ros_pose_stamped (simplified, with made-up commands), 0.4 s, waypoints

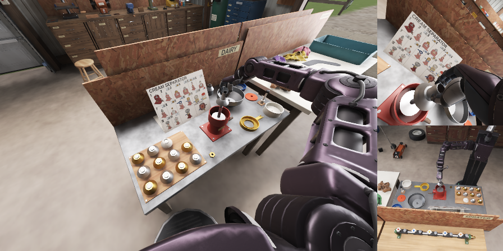R 582 -370 286, 0 0 -100, 97 26 0, 18, tips 13 24 105, 20 55 105, 5 54 105, -9 36 47, -18 35 42. Base. Head -18 50. Camera 125 -27 680, 61 -20 -77, -31 -95 0
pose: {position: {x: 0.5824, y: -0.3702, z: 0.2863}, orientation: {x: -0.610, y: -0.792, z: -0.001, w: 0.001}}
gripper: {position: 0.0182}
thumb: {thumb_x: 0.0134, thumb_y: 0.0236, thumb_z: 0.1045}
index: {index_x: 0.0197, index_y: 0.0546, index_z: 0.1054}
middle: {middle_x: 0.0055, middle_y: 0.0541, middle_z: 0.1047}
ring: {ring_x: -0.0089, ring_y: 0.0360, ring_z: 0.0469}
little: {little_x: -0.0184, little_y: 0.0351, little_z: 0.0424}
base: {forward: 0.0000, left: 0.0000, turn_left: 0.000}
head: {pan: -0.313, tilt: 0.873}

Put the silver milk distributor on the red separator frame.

pose: {position: {x: 0.5839, y: -0.3705, z: 0.2763}, orientation: {x: -0.609, y: -0.793, z: -0.002, w: 0.001}}
gripper: {position: 0.0034}
thumb: {thumb_x: 0.0144, thumb_y: 0.0386, thumb_z: 0.1005}
index: {index_x: 0.0190, index_y: 0.0463, index_z: 0.1033}
middle: {middle_x: 0.0052, middle_y: 0.0481, middle_z: 0.1025}
ring: {ring_x: -0.0091, ring_y: 0.0363, ring_z: 0.0468}
little: {little_x: -0.0181, little_y: 0.0351, little_z: 0.0424}
base: {forward: -0.0001, left: 0.0001, turn_left: 0.000}
